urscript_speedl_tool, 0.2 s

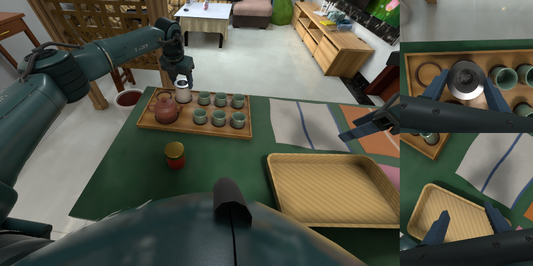R 364 288 255, -20 94 27, 80 0 60, 65. L -70 371 573, 10 97 24, 92 0 -39, 63. Base. Head 8 50. Camera 458, 0 76 64, 100 0 0

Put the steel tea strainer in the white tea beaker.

speedl(in_tool([0.000, 0.000, 0.000, 0.00, 0.00, 0.00]), a=5) # right
rq_move(105) # right
speedl(in_tool([-0.004, 0.001, 0.018, 0.00, 0.00, 0.00]), a=5) # left
rq_move(114) # left
set_base([0.000, 0.000, 0.00])
set_head([0.00, 0.00])
